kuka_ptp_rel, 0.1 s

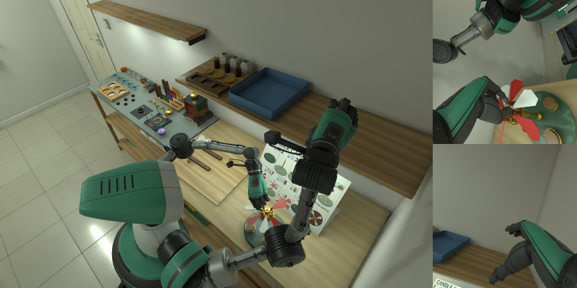R joints 122 32 -10 72 53 -100 21, 465 -303 711, 63 44 -64, 73 -5 68, 96, tips 15 -12 123, 21 106 124, 4 106 125, -13 107 122, -28 104 102. L joints 106 11 -85 77 137 -71 -85, 420 -157 214, 8 -33 -94, 79 59 -14, 3, tips 15 -34 124, 16 -60 126, 7 -44 69, -10 -41 62, -21 -40 56. Torso joints 226. Base. Camera -23 -514 1133, 43 58 -70, 75 -66 -9

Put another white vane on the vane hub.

R: PTP_REL {A1 -0.18, A2 0.08, A3 0.08, A4 0.16, A5 0.05, A6 -0.02, A7 0.02}
L: PTP_REL {A1 1.69, A2 4.18, A3 -1.59, A4 5.07, A5 -1.18, A6 4.47, A7 5.83}
L: GRIP(2.3)
L: SET_ring({ring_x 0.0, ring_y 0.0, ring_z 1.5})
